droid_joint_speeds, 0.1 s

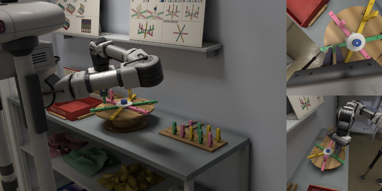R joints 52 96 -77 135 -82 82 25, 588 136 160, 13 21 -97, 85 -52 0, 11. Torso joints 609. Base. Camera -351 -1126 642, 65 70 -31, 71 -70 -7

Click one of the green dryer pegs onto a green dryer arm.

[0.01, -0.06, -0.06, 0.04, -0.09, 0.00, 0.02, 1.00, 0.003, 0.000, 0.000, 0.00]
